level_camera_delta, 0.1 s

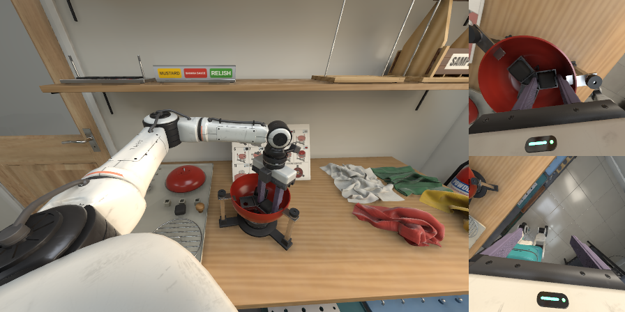R 308 129 -43, 0 100 0, 64 0 -77, 128. L 116 415 388, 0 100 0, 63 0 -78, 52. Base. Head 50 30. Camera 1386, 0 50 87, 100 0 0

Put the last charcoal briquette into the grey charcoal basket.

R500500500 L500485500500499500500 B500500500
